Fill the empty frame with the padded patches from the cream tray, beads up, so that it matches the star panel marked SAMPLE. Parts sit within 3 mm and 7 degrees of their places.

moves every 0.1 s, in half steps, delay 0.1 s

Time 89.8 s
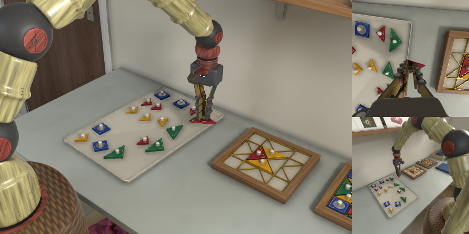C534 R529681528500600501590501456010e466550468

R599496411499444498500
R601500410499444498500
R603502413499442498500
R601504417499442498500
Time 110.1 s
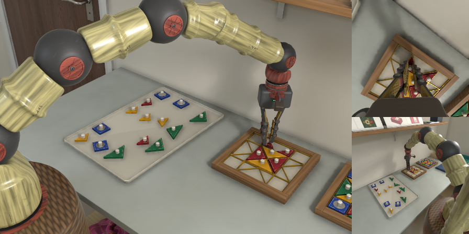C534 R574692512500600500600500496010e491576464

R499504498
hold
hold
R497500499500500500513
hold
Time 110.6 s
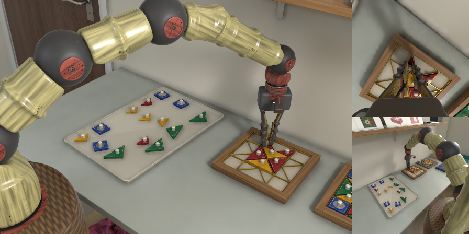C534 R574692512500600500600500496010e491576464

hold
hold
hold
R499494498
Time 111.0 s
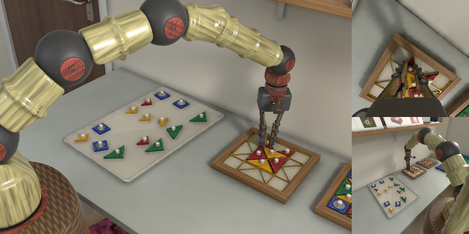C534 R574693512500600500600500496023e491576464

R498492497
R499478498
R494462499
R472456504502502499500
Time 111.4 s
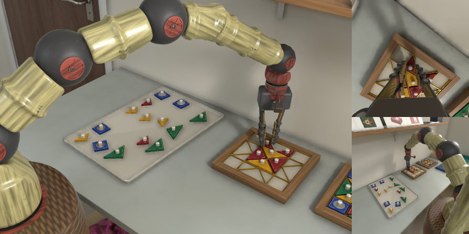C534 R574690512500600500600500496023e491574464

R443462508500504500500
R416468517500508500500
R397474522500514500500
R383480529500518500500
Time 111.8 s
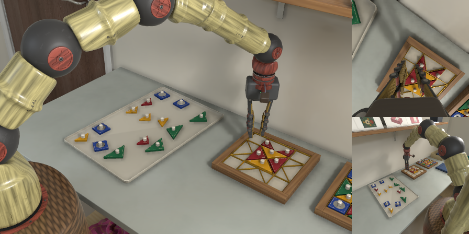C534 R559683516501600500600499491023e481561464

R375482532499522503500
R372486538499522503500
R374490542499522503500
R374494544501522502500
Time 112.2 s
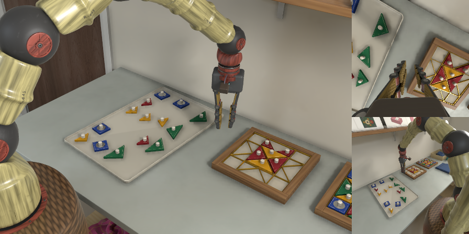C534 R534681523501600500597499476023e467550467

R376496548501522502500
R378496551501522502500
R380500554499522503500
R382504558499522503500
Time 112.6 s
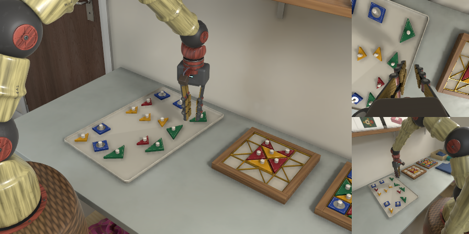C534 R509681534501600500592499461023e454545471

R386508563501522502500
R391512564501524502500
R399514561501522502500
R415518553501520502500
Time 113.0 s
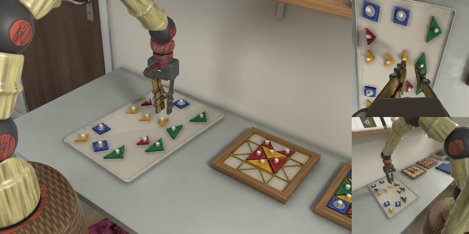C534 R486684547501600499584499446023e444545478

R431522545502516503500
R453524533502512503500
R471526521
R487528509503502501500
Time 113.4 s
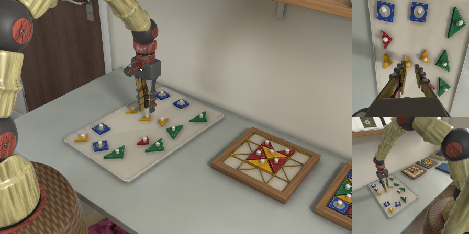C534 R475689555500600499579499439023e440549484

R496528501
R499522498
R501516497500500500500
R499508496
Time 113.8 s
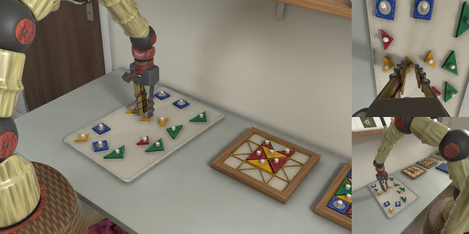C534 R475695555500600500579500439023e440552486

hold
R499496498
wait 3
R501496497
R502496496
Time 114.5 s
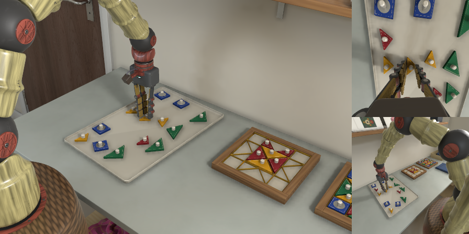C534 R474696555500600500579500439023e441552487

hold
hold
R501496497
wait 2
R499496498500500500485
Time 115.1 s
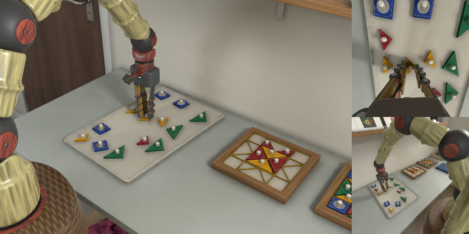C534 R475696555500600500579500439023e441552487

hold
hold
hold
hold
hold
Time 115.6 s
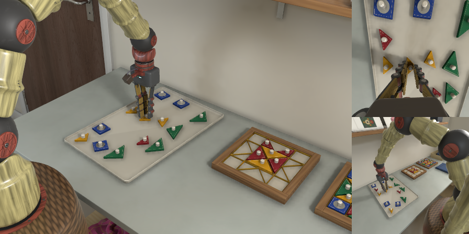C534 R475696555500600500579500439010e441552487

hold
hold
R501486497500500500497
R501468497
R511452491
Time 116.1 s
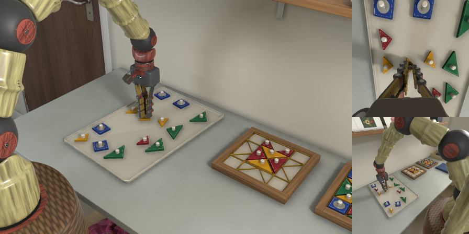C534 R475694555500600499579500439010e440551486

R530450476500496500500
R556456461500488500500
R580464447500482500500
R599472440500476500500
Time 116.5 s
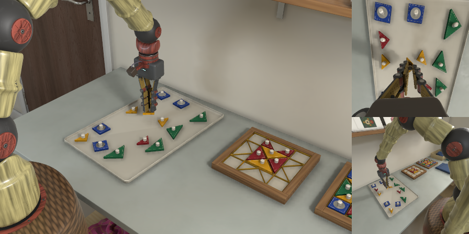C534 R483686550500600500582500443010e444546479

R611476432500470500500
R617482431500466500500
R620486431499466498500
R621492433499466498500
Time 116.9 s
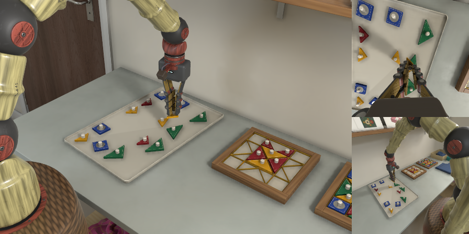C534 R506682537499600501592501462010e455546472

R625494435499464498500
R627498438499464498500
R626500441499466498500
R623504443499466498500
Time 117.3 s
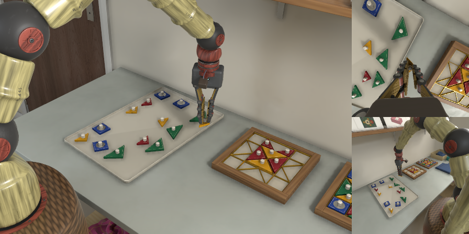C534 R531681524499600500599501486010e468551467

R621506447501466497500
R608510453501468497500
R595512462501472497500
R571512470499478498500
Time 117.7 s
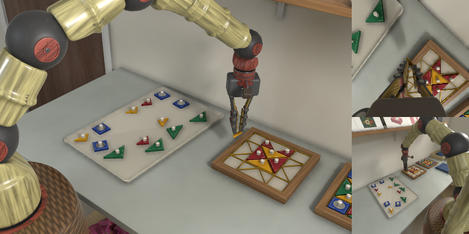C534 R555683514499600500600501509010e480561463

R547508481499486498500
R525506491501492497500
hold
hold
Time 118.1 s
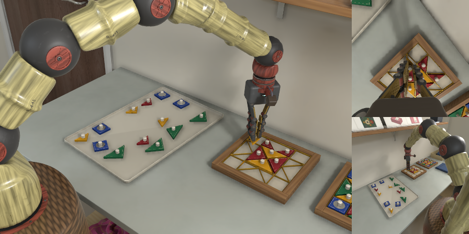C534 R564686511499600500598501518010e485565462

R497494499499500498500
hold
hold
hold
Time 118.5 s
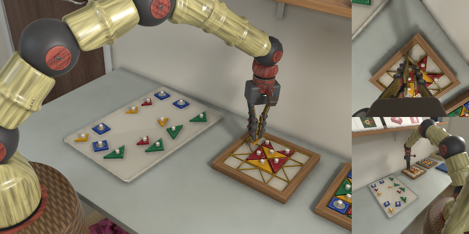C534 R564686511500600500598500518010e484565462

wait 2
R497496499
hold
R497498499
hold
Re509504506
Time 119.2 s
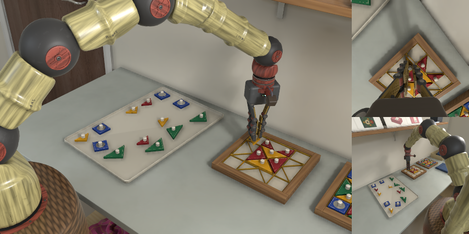C534 R564686511500600500598500518010e484565462

hold
hold
R499510498
R501520497
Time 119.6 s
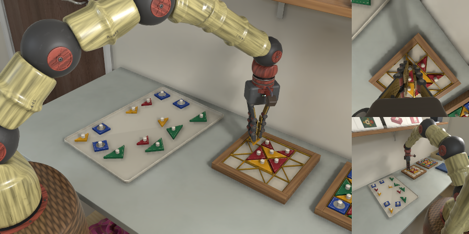C534 R564686511500600500598500518010e485565463

R498528497
R499522498
R498514497
R499506498
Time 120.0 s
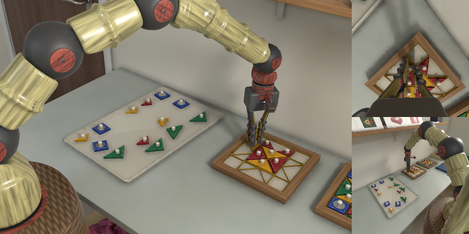C534 R564692511500600500598500518010e486568463

hold
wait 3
R499498498500500500514
hold
hold
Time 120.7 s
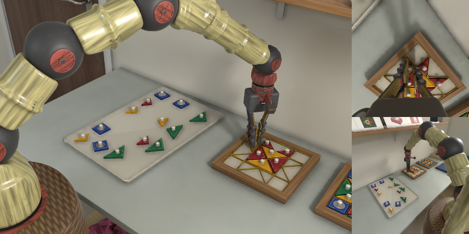C534 R564692511500600500598500518010e486568463

hold
hold
hold
R497494499
